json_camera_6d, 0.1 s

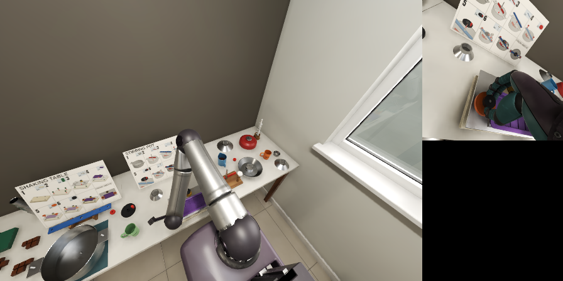R -211 409 829, -4 70 71, -24 -70 68, 21, tips 14 27 124, 24 63 125, 6 62 124, -10 41 61, -21 40 55. Base. Camera 990, 0 -71 -71
{"arm": {"position": [-0.211, 0.409, 0.829], "rotation": [-0.970, 0.147, -0.193, -0.240, -0.698, 0.675], "gripper": 0.021, "thumb": [0.014, 0.027, 0.124], "index": [0.024, 0.063, 0.125], "middle": [0.006, 0.062, 0.124], "ring": [-0.010, 0.041, 0.061], "little": [-0.021, 0.040, 0.055]}, "base": [0.000, 0.000, 0.000]}

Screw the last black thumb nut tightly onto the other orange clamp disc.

{"arm": {"position": [-0.210, 0.411, 0.829], "rotation": [-0.929, -0.276, 0.244, 0.369, -0.668, 0.646], "gripper": 0.006, "thumb": [0.017, 0.041, 0.120], "index": [0.022, 0.054, 0.123], "middle": [0.006, 0.057, 0.122], "ring": [-0.010, 0.041, 0.058], "little": [-0.021, 0.040, 0.053]}, "base": [0.000, 0.000, 0.000]}
